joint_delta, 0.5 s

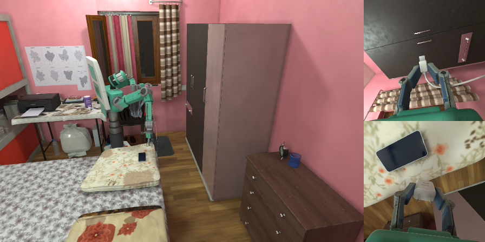R joints 131 40 -64 104 57 -36 -61, 154 -743 763, 1 1 -100, 84 54 1, 41. L joints 103 12 92 121 14 99 3, 508 -33 1158, 98 -18 0, 0 0 -100, 16. Torso joints 232. Base. Camera -619 -2560 1892, 49 77 -41, 84 -54 0

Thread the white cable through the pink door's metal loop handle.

R508494496511503505494491 L500507501509500502501484 B592439406
